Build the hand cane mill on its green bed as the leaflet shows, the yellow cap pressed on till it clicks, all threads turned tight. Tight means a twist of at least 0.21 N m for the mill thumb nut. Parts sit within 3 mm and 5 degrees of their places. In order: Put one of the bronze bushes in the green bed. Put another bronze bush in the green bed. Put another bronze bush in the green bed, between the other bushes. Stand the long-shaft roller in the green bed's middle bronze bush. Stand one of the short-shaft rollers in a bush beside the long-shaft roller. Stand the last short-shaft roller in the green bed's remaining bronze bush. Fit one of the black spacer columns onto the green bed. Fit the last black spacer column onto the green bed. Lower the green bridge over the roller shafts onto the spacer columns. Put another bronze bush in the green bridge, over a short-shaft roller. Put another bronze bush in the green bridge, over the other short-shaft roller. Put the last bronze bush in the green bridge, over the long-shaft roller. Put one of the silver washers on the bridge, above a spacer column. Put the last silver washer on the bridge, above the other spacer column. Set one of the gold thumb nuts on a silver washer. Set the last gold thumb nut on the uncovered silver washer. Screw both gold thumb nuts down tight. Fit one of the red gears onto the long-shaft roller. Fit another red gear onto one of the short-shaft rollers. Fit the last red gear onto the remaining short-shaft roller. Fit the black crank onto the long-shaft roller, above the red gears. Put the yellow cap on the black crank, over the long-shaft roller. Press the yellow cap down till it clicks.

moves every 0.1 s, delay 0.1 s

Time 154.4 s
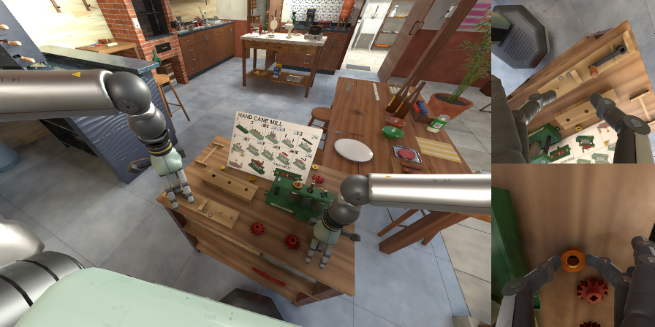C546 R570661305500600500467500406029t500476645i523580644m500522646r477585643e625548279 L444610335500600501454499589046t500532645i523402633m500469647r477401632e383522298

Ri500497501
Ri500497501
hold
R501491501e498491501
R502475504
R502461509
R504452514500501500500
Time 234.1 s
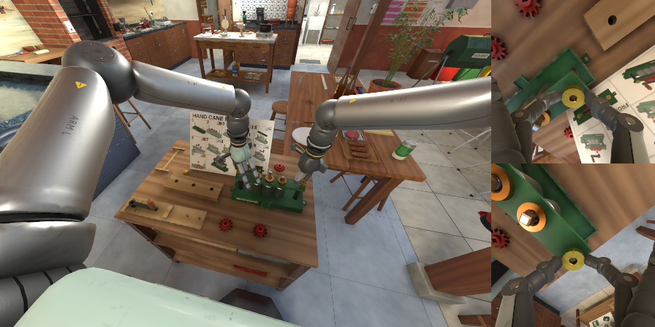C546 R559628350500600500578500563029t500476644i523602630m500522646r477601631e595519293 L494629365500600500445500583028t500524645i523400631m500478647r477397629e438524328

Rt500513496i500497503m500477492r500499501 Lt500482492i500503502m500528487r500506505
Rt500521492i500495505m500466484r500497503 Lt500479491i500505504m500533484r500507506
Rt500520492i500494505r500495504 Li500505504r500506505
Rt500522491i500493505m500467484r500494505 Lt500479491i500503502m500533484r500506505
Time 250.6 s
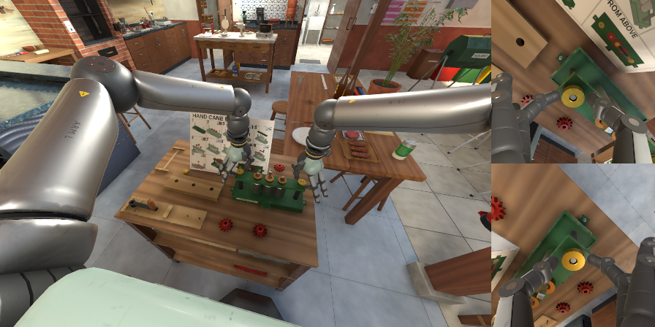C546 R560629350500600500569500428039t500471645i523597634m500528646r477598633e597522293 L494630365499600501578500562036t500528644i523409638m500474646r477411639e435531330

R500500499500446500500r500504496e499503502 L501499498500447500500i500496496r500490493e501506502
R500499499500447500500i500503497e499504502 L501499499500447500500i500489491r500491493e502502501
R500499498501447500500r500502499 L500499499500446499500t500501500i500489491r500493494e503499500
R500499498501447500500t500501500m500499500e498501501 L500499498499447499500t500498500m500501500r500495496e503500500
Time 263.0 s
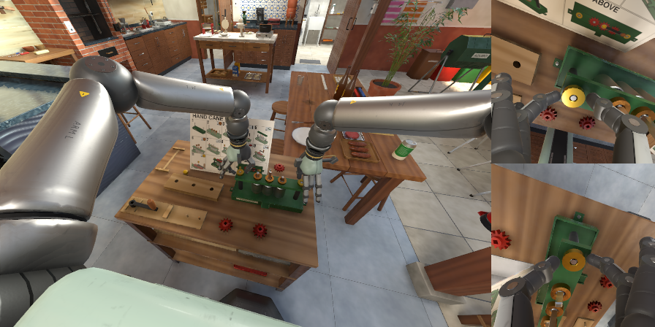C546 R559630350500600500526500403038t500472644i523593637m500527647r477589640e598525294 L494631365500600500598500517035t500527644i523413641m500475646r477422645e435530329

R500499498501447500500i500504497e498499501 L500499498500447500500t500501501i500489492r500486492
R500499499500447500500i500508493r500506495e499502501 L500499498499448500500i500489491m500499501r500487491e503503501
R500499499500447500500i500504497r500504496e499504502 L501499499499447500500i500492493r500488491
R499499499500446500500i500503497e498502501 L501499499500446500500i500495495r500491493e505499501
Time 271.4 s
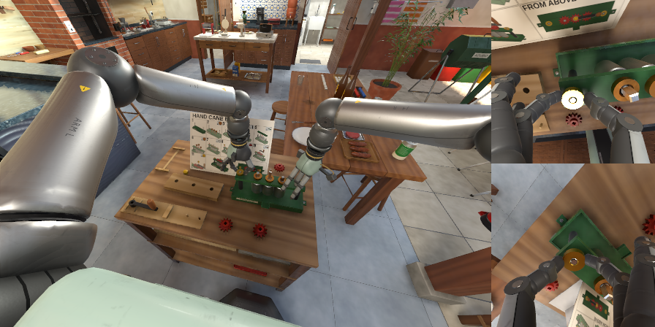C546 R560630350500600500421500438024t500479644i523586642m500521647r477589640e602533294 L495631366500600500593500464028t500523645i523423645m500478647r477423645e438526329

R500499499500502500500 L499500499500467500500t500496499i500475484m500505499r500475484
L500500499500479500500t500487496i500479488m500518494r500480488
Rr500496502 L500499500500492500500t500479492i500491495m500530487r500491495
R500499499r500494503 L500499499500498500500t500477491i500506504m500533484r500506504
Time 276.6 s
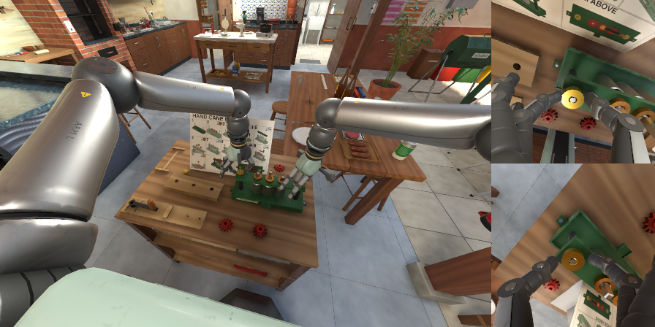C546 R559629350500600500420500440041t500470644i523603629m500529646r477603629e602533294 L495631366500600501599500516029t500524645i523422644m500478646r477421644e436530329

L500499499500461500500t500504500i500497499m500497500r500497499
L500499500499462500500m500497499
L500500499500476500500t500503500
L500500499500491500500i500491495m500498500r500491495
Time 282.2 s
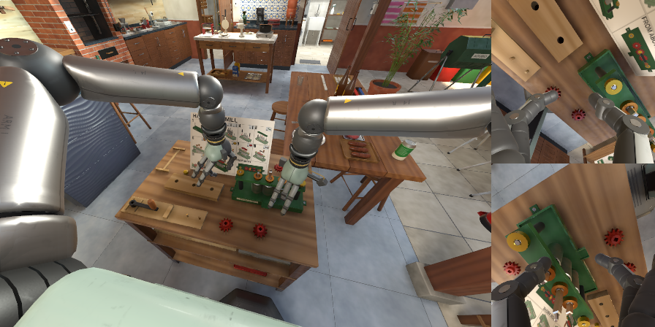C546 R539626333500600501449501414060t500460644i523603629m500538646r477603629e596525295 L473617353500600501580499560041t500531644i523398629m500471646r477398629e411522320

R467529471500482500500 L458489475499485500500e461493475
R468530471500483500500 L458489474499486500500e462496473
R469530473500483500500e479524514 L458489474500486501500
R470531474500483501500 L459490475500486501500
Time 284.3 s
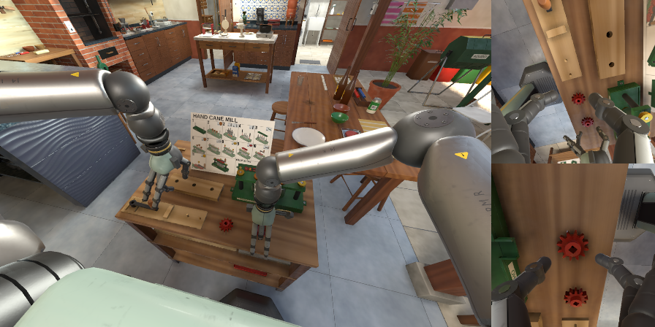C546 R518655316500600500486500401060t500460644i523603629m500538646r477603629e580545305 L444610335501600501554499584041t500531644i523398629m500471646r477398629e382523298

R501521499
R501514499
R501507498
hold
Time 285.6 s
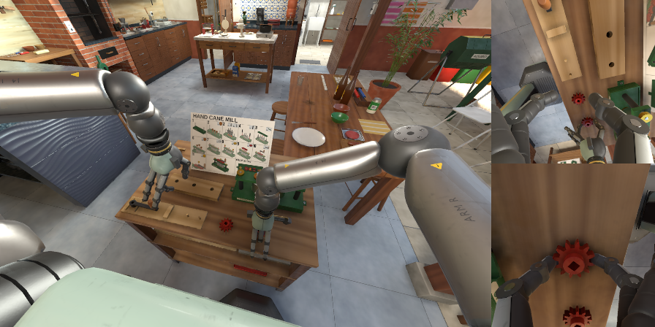C546 R518664317500600500487500401045t500467645i523600631m500530646r477600631e579550306 L444610335501600501554499584041t500531644i523398629m500471646r477398629e382523298

Ri500494505m500474492r500494505
Rt500521494i500494505m500472491r500494505
Ri500493505r500493505
Ri500493504r500493505
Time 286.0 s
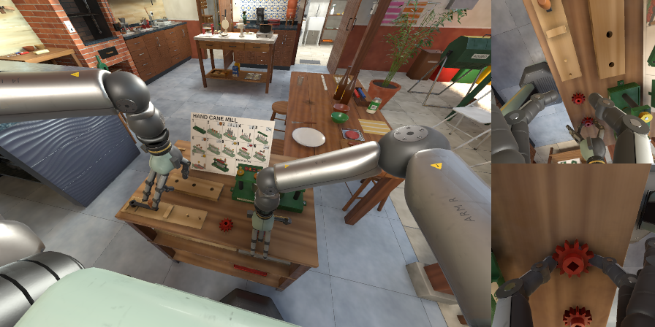C546 R518664316500600500487500401043t500468644i523594636m500529646r477594636e579550306 L444610335501600501554499584041t500531644i523398629m500471646r477398629e382523298

Ri500493504r500493504
R501497499i500493504r500494503
R501486501500499500500i500493504r500495503
R501472506501497500500i500493504r500494503
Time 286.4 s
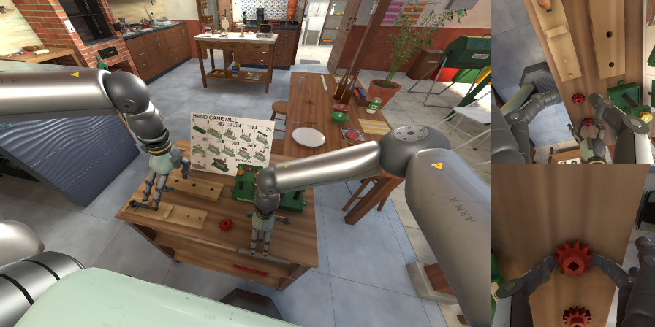C546 R518662317500600500487500401043t500469644i523584642m500529646r477585642e579549305 L444610335501600501554499584041t500531644i523398629m500471646r477398629e382523298

R502462515501491500500i500493503
R502457522500487500500e500466496
R502456526500485500500r500497501
R502456526500484500500
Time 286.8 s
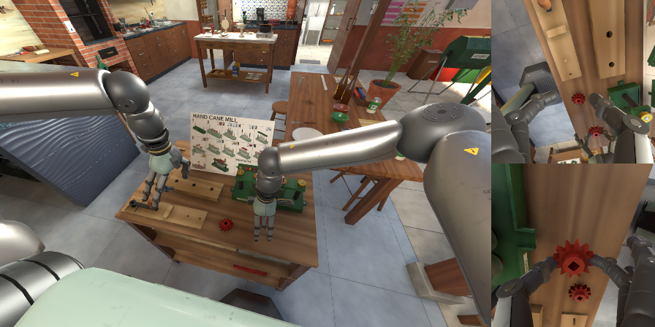C546 R519644326500600500504500400043t500469644i523578645m500530646r477580644e580535304 L444610335501600501554499584041t500531644i523398629m500471646r477398629e382523298

R503457526500485500500
R503457525500485500500
R502457526501484500500
R502457527501484500500
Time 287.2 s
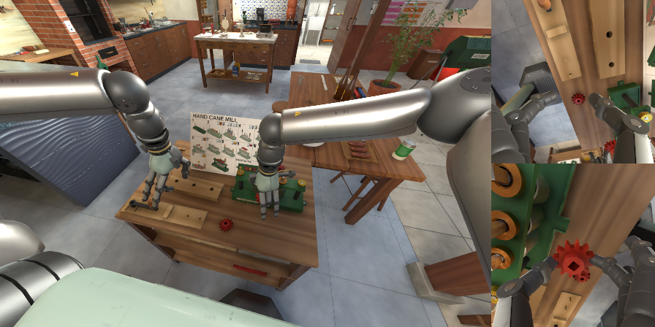C546 R520626337499600500528500404043t500469644i523577645m500530646r477578645e578523301 L444610335501600501554499584041t500531644i523398629m500471646r477398629e382523298

R503459526500484500500
R503463527500484500500e481478494
R502478524500486500500
R502492520500489500500
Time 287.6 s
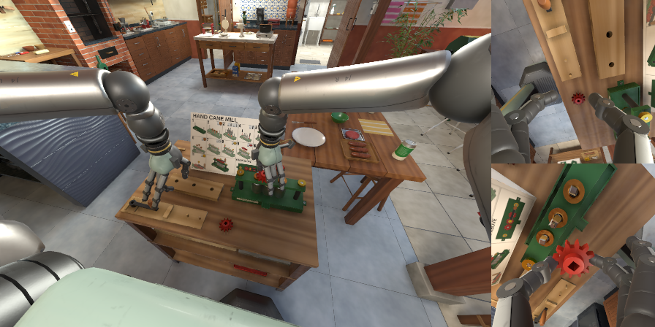C546 R520612348499600500547500412043t500469644i523577645m500530646r477578645e574516298 L444610335501600501554499584041t500531644i523398629m500471646r477398629e382523298

R502500510500494500500
hold
hold
R501499498501500500500
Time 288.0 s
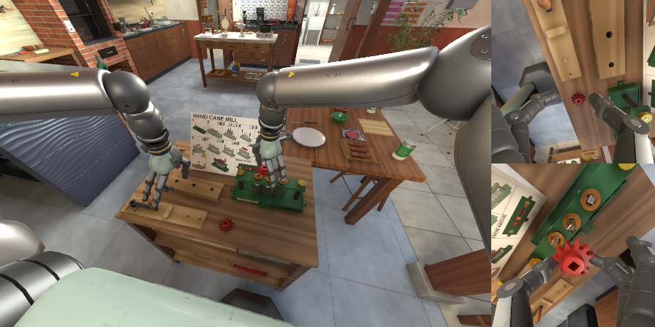C546 R521612352499600499554500416043t500469644i523577645m500530646r477578645e570515298 L444610335501600501554499584041t500531644i523398629m500471646r477398629e382523298

R501499498
hold
R502499500
R509501505
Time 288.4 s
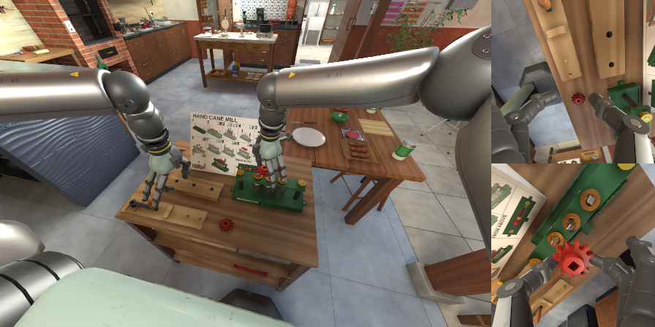C546 R521612352499600500554500416043t500469644i523577645m500530646r477578645e570515299 L444610335501600501554499584041t500531644i523398629m500471646r477398629e382523298

R517503509499500500500
R517502509
R513502507
R508503504
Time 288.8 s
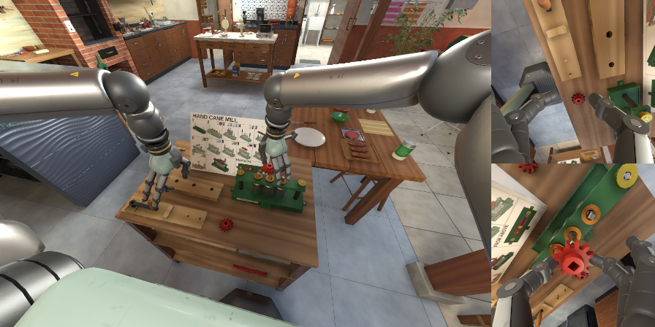C546 R527613356499600499554499416043t500469644i523577645m500530646r477578645e571517299 L444610335501600501554499584041t500531644i523398629m500471646r477398629e382523298

R505505501
R502507499
R501508499
R501509499
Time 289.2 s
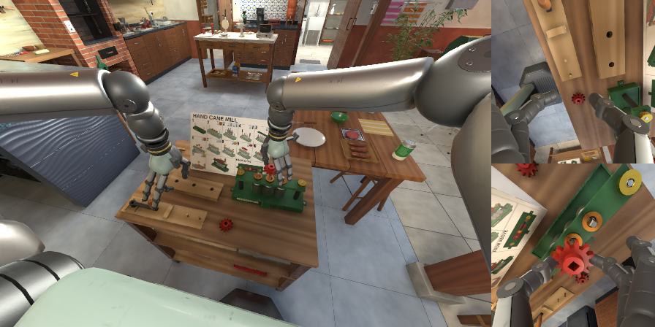C546 R528617357499600499554499416043t500469644i523577645m500530646r477578645e571519300 L444610335501600501554499584041t500531644i523398629m500471646r477398629e382523298

R501508498
R501504498500501500500
hold
hold
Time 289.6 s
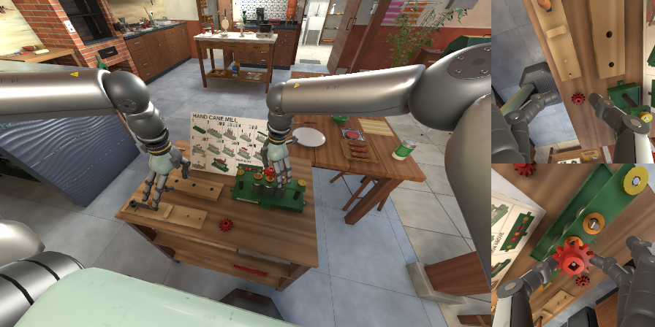C546 R528619357500600499553499415042t500469644i523577645m500530646r477578645e571520301 L444610335501600501554499584041t500531644i523398629m500471646r477398629e382523298

hold
hold
R501499498
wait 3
R501511498
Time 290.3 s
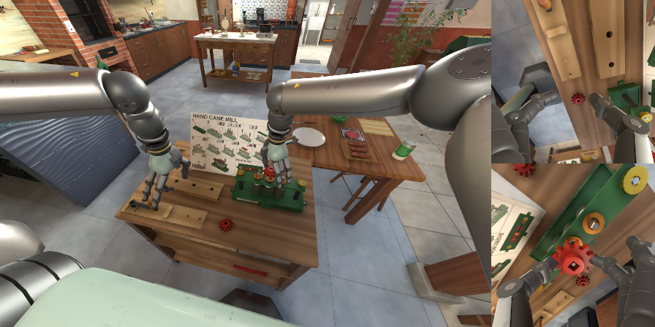C546 R528619357500600499553499415042t500469644i523577645m500530646r477578645e571520301 L444610335501600501554499584041t500531644i523398629m500471646r477398629e382523298

R501523498
R501523498
R500515498
R501507498
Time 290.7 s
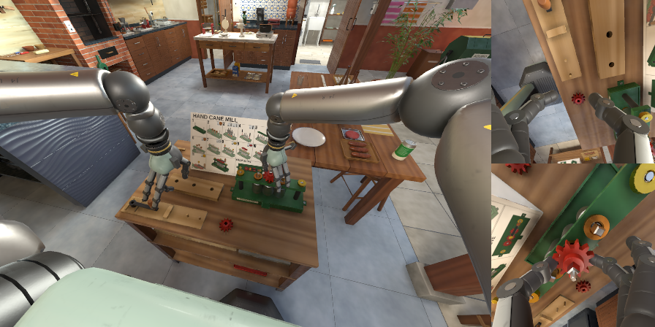C546 R528628357500600498553499415042t500469644i523577645m500530646r477578645e571526302 L444610335501600501554499584041t500531644i523398629m500471646r477398629e382523298

R501501498
hold
hold
Rt500515496m500478494r500499500
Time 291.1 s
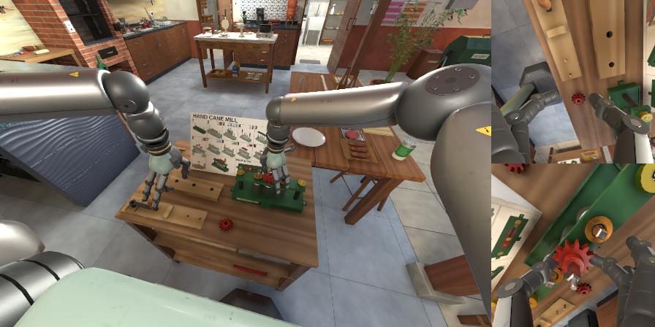C546 R528629357500600499553499415042t500469644i523577645m500530646r477578645e571526303 L444610335501600501554499584041t500531644i523398629m500471646r477398629e382523298

Rt500505499m500492499r500499500
Rt500499500m500500501r500501500
Rm500501500r500501500
hold
Rt500499500m500501500
Rt500497500i500502499m500502500r500501499
Rt500493500i500509495m500507500r500509495
Rt500493500i500514493m500508500r500514492
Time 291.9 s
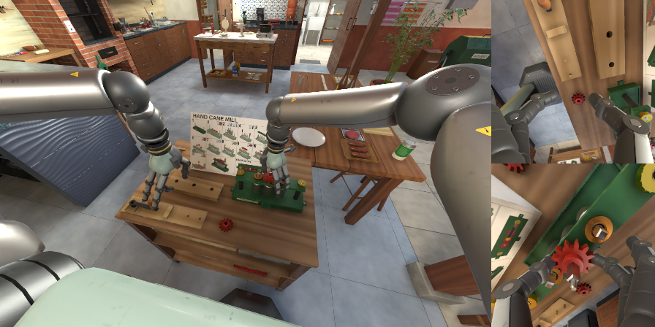C546 R528629357500600499553499415052t500464645i523580644m500534647r477581643e571526303 L444610335501600501554499584041t500531644i523398629m500471646r477398629e382523298

Rt500494500i500518490m500505500r500514492
Rt500498500i500512492m500501500r500512492
Ri500510492r500510493
R501497499r500508494
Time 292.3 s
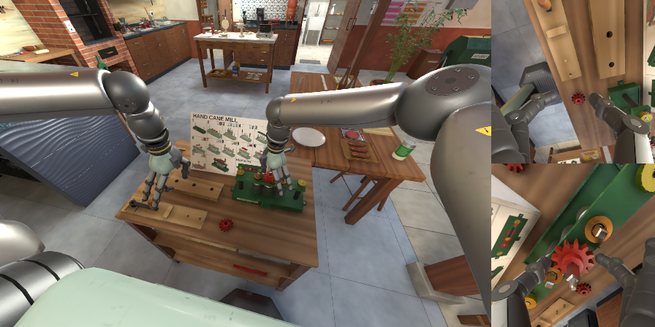C546 R528629357500600499553499415061t500460645i523597634m500538647r477597634e572526303 L444610335501600501554499584041t500531644i523398629m500471646r477398629e382523298

R501485499i500505496r500505496
R499474496500502500500i500503498m500501500r500502498
R492475482501514500500
R486484467501527500500r500501499
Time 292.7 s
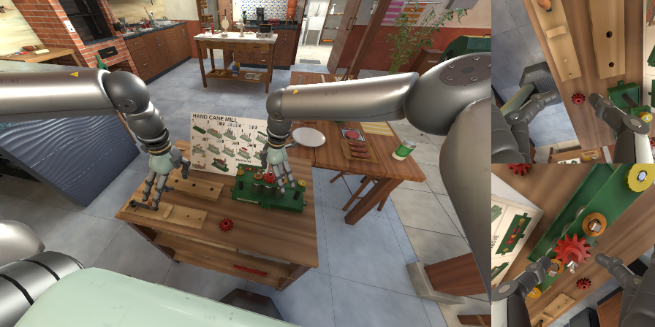C546 R527621354500600499546500411061t500460645i523603629m500539647r477601631e573521301 L444610335501600501554499584041t500531644i523398629m500471646r477398629e382523298

R493492457500535500500r500503497
R505500455500536500500e529502494
R516508457499534500500r500503497
R522515461499532500500
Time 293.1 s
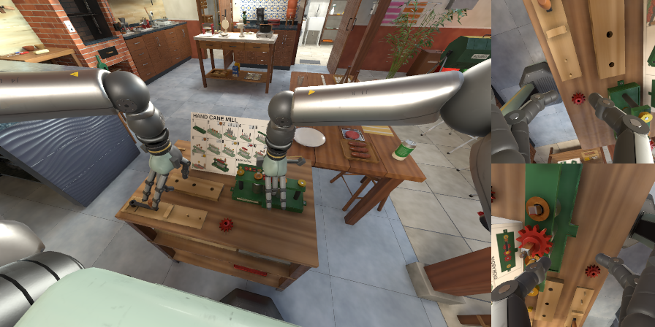C546 R526620338500600501502501400061t500460645i523603629m500539647r477601631e582521299 L444610335501600501554499584041t500531644i523398629m500471646r477398629e382523298

R522527470499527500500
R519537477499523501500
R516540481499519501500
R515540482500517500500
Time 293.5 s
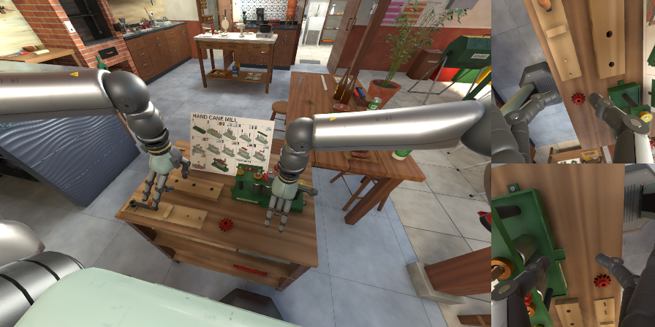C546 R535635326499600500461500408061t500460645i523603629m500539647r477601631e597533297 L444610335501600501554499584041t500531644i523398629m500471646r477398629e382523298

R514533485500514500500e508522500
R510523489500510500500e507512499
R506512493500506500500e502508500
hold
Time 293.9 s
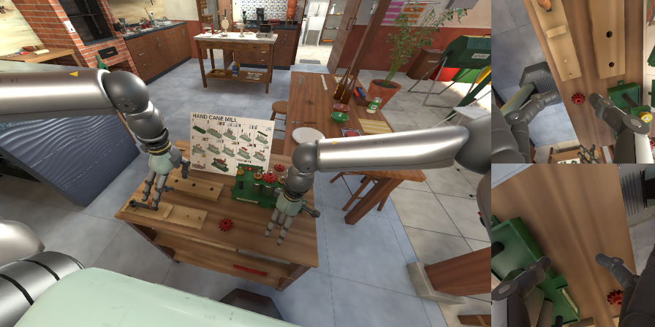C546 R540646321500600500446500416061t500460645i523603629m500539647r477601631e600539297 L444610335501600501554499584041t500531644i523398629m500471646r477398629e382523298

hold
hold
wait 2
B500499507
B499497519
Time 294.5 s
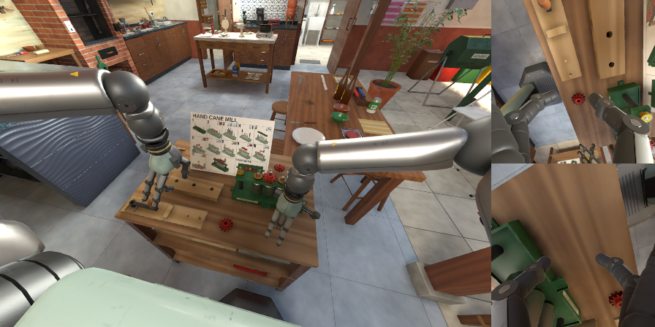C546 R540646321500600500446500416061t500460645i523603629m500539647r477601631e600539297 L444610335501600501554499584041t500531644i523398629m500471646r477398629e382523298

B499496532
B498494544
B498493555
B498492564
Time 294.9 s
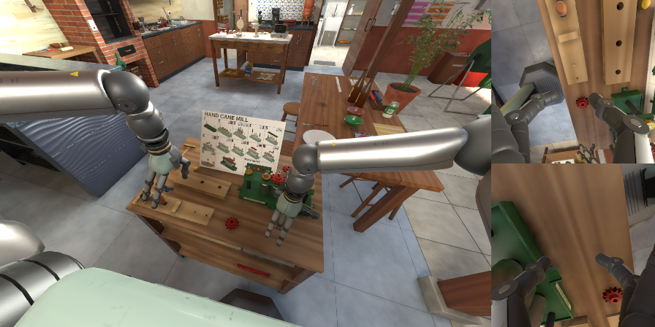C546 R540646321500600500446500416061t500460645i523603629m500539647r477601631e599539299 L444610335501600501554499584041t500531644i523398629m500471646r477398629e380523295

B498491571
B497490573
B497490575
B497490574
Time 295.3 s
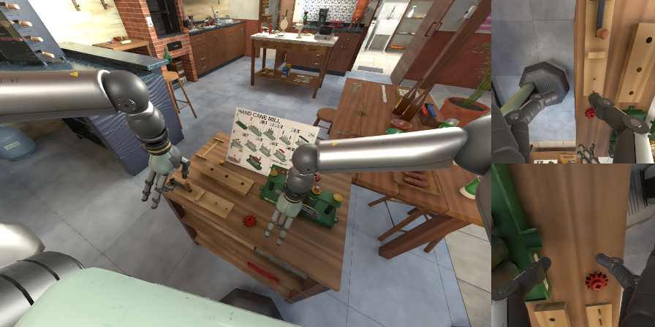C546 R540646321500600500446500416061t500460645i523603629m500539647r477601631e599539299 L444610335501600501554499584041t500531644i523398629m500471646r477398629e380523294

B498491570
B498492564
B498493555
R501500499 B498494545
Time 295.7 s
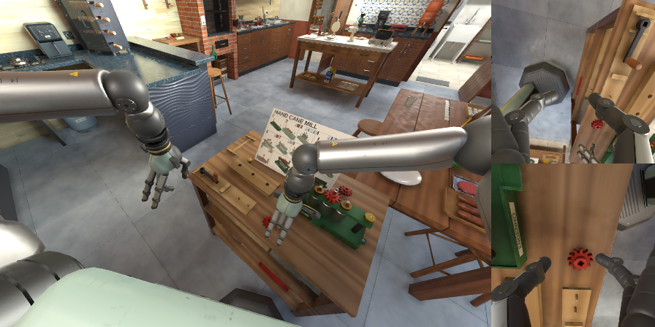C546 R540646321500600500446500416061t500460645i523603629m500539647r477601631e599539299 L444610335501600501554499584041t500531644i523398629m500471646r477398629e381523295

B499496533
B499497521
hold
hold
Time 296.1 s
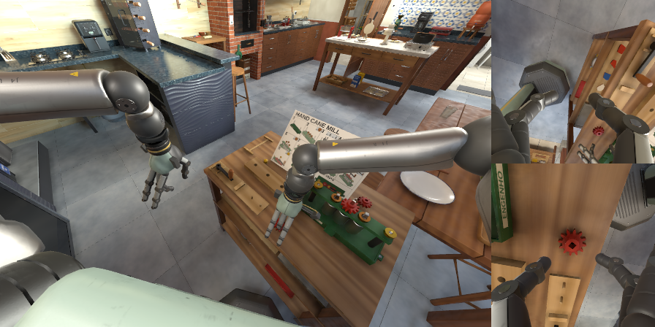C546 R540646321500600500446500416061t500460645i523603629m500539647r477601631e601540297 L444610335501600501554499584041t500531644i523398629m500471646r477398629e382523298

hold
hold
hold
R501505499
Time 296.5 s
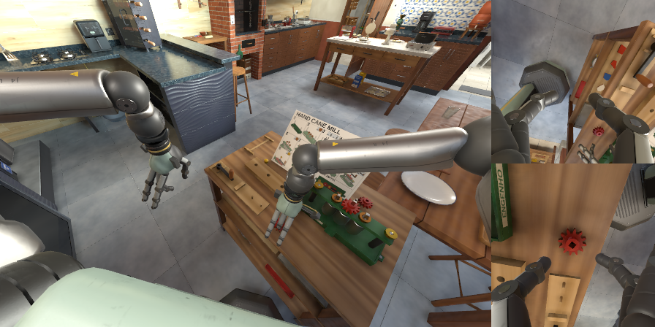C546 R540646321500600500446500416061t500460645i523603629m500539647r477601631e600539297 L444610335501600501554499584041t500531644i523398629m500471646r477398629e382523298

R501509499
R501507499500499499500
hold
hold
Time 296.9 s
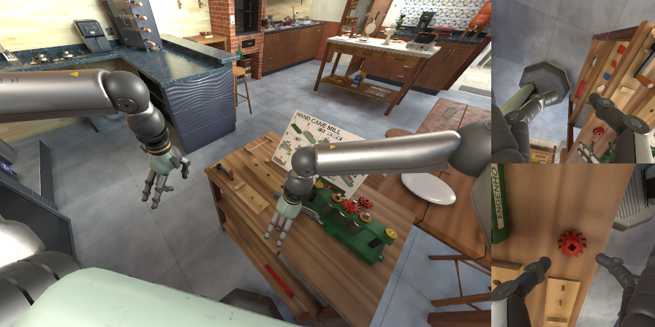C546 R540649321500600500447500415061t500460645i523603629m500539647r477601631e600541298 L444610335501600501554499584041t500531644i523398629m500471646r477398629e382523298

hold
R501508499501485501500
R501517500501469501500
R501523500501466500500
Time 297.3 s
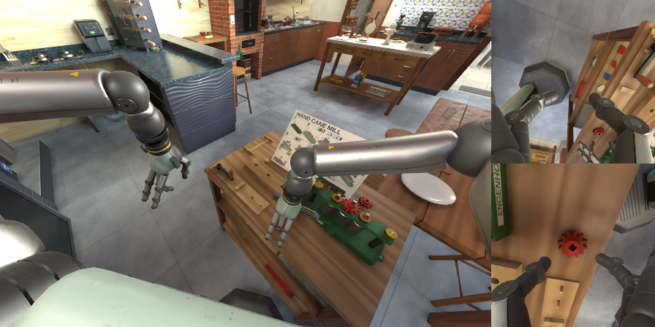C546 R540652321500600500461500408061t500460645i523603629m500539647r477601631e599543298 L444610335501600501554499584041t500531644i523398629m500471646r477398629e382523298

R500525501501470500500
R500523500500482500500e491510505
R501518499500494500500t500502500m500498500r500502498
R501509498t500505500m500495500
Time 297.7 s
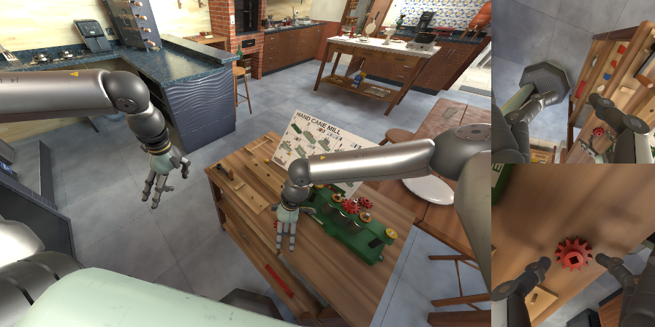C546 R540661322500600500495500400061t500460645i523603629m500539647r477601631e596546300 L444610335501600501554499584041t500531644i523398629m500471646r477398629e382523298

R501502499t500508500m500491500
Rt500511500m500489500
Rt500501500m500497500
Rt500506499i500498501m500490498r500501499
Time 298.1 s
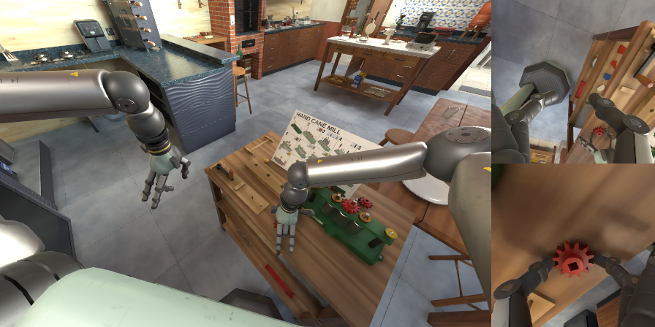C546 R540663322500600500496500400049t500466645i523603629m500533647r477600632e596547300 L444610335501600501554499584041t500531644i523398629m500471646r477398629e382523298

Rt500512497i500495504m500479494r500498502
Rt500518495i500494505m500472491r500495504
Ri500494505m500474492r500494505
Rt500520495i500494505m500472491r500494505
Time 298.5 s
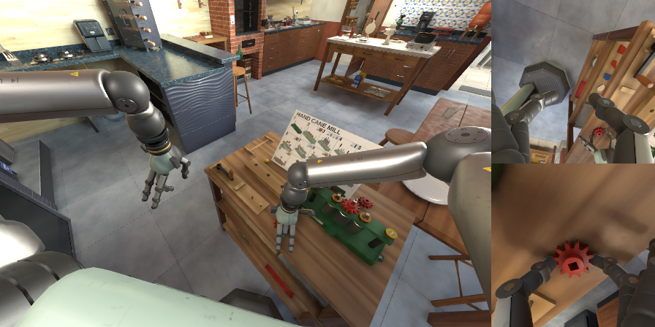C546 R540664322500600500496500400043t500469644i523597634m500530646r477595635e596548300 L444610335501600501554499584041t500531644i523398629m500471646r477398629e382523298

Ri500493505r500494504
Ri500493504
Ri500493504
Ri500493504
